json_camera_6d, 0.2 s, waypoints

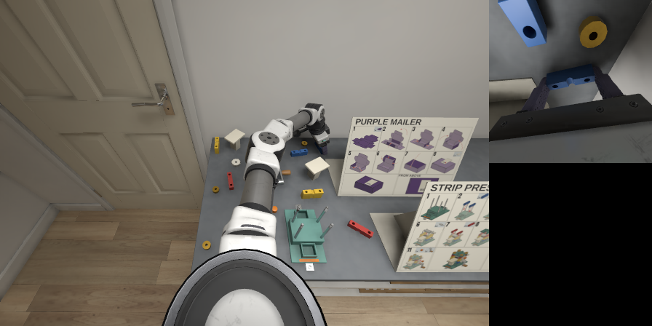R 356 -80 916, 42 51 75, -21 -75 62, 75. Base. Head 0 50. Camera 671, 0 -64 -77
{"arm": {"position": [0.356, -0.080, 0.916], "rotation": [-0.885, 0.416, 0.209, -0.208, -0.755, 0.622], "gripper": 0.075}, "base": [0.000, 0.000, 0.000], "head": [0.001, 0.874]}

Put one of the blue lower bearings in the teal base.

{"arm": {"position": [0.348, -0.097, 0.890], "rotation": [-0.885, 0.417, 0.209, -0.209, -0.755, 0.622], "gripper": 0.065}, "base": [0.000, 0.000, 0.000], "head": [0.001, 0.873]}
